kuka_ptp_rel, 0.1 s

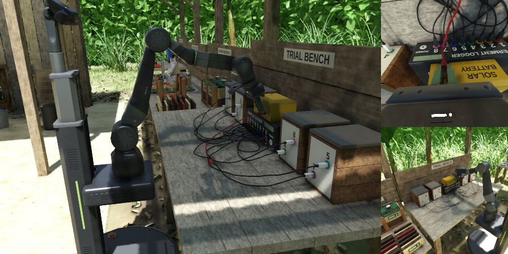R joints -1 30 71 0 54 1, 669 -55 165, 42 0 -91, -1 100 0, 12. Torso joints 325. Base. Camera 151 -1291 512, 15 94 -30, 99 -17 -3

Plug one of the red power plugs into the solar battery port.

PTP_REL {A1 -0.01, A2 0.27, A3 -0.41, A4 -0.01, A5 0.15, A6 0.02}
GRIP(0.0)
